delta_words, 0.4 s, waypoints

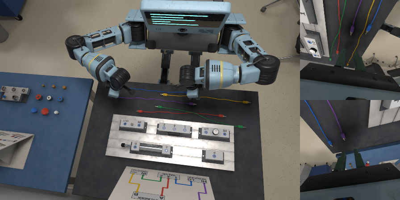R -299 1031 465, -44 90 6, -13 1 -99, 25. L 157 1025 434, 33 94 -4, 13 0 99, 25. Base. Camera 1154, -8 92 37, 100 9 0

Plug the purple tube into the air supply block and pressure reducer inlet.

R left 8 down 77 away 25 tipaway 2 tipleft 12 L left 30 down 82 away 1 tipnear 2 tipright 18 B500500500
